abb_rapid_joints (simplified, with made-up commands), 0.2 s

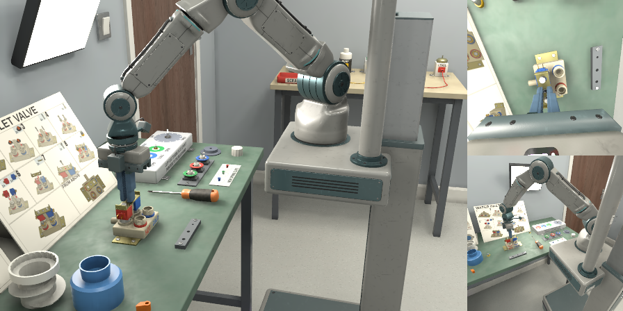R joints -56 46 -17 93 18 44 124, 457 394 87, 0 1 -100, -100 6 0, 7. Torso joints 548. Base. Camera -77 1350 603, 26 -90 -36, -96 -28 0
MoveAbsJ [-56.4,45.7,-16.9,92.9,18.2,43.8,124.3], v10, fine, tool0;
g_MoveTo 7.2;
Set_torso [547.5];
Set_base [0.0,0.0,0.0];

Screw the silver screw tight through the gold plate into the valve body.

MoveAbsJ [-61.1,47.1,-23.6,93.0,25.3,45.2,147.1], v150, fine, tool0;
g_MoveTo 0.0;
